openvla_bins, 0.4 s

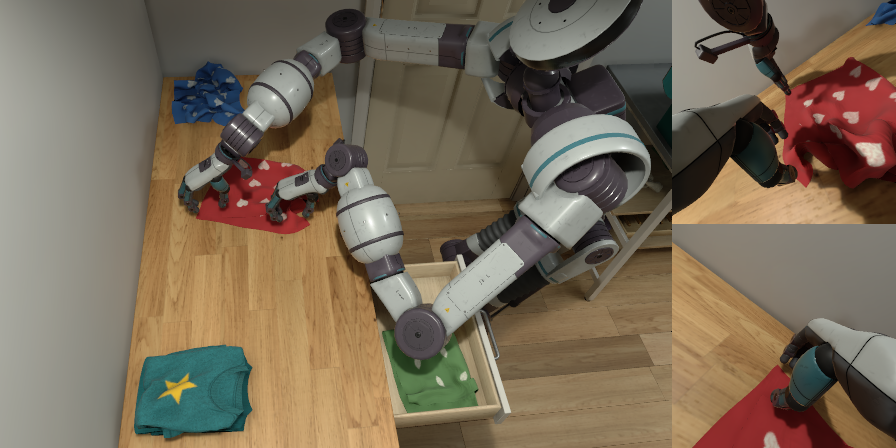R -354 -56 1498, -4 61 79, -98 13 -15, 52, tips 21 22 153, 30 94 155, 6 95 154. L -119 -33 1482, -13 62 78, 98 -2 17, 53, tips 21 -22 154, 30 -95 155, 5 -95 155. Base. Camera 2019, 5 -61 -79

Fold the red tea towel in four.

130 121 137 130 95 86 110 128 128 128 128 128 128 128 128 128 128 130 131 127 123 145 113 128 128 128 128 128 128 128 128 128 128 128 128
